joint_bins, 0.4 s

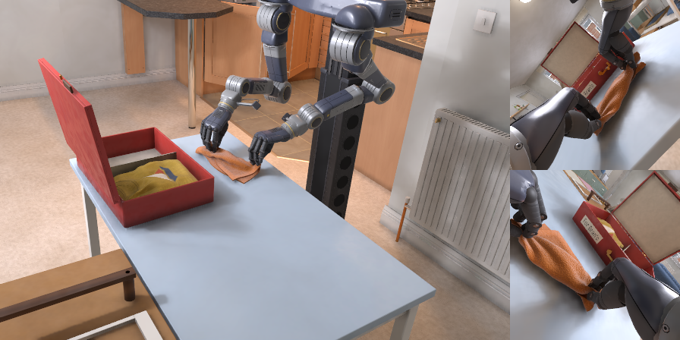R joints -7 -7 -18 111 -2 -58 -5, 410 -35 34, 16 2 -99, 87 47 15, 1, tips 14 37 125, 21 53 126, 5 54 127, -13 47 122, -28 49 110. L joints 17 -49 -21 120 1 -12 -30, 335 117 39, 45 7 -89, -87 24 -43, 0, tips 14 -42 124, 18 -56 125, 4 -56 127, -13 -48 122, -27 -51 109. Torso joints 584. Base. Camera 1127 1302 776, -49 -73 -48, -85 53 6

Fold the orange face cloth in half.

128 130 127 130 127 114 135 0 128 128 128 128 128 128 128 128 128 128 128 128 128 128 128 127 120 129 120 128 149 129 0 128 128 128 128 128 128 128 128 128 128 128 128 128 128 128 128 128 128 128
